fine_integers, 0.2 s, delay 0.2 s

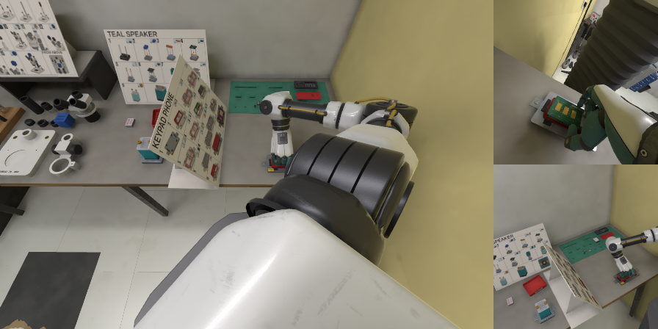R 169 -461 29, -15 -9 -98, -62 78 2, 24, tips 16 20 106, 16 74 108, 6 44 70, -10 40 62, -22 39 56. Base. Head -50 60. Camera 33 -58 684, 32 -38 -87, -76 -64 0
16912,-46054,2921,9776,-28037,577,2401,1643,1958,10648,1641,7362,10790,607,4356,7013,-972,4031,6219,-2156,3937,5629,0,0,0,-8710,10464

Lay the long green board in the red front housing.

16982,-46163,2030,9775,-28035,555,2235,1680,1964,10663,1667,7172,10744,605,4356,7003,-978,4040,6251,-2134,3938,5651,-5,14,-1,-8709,10450
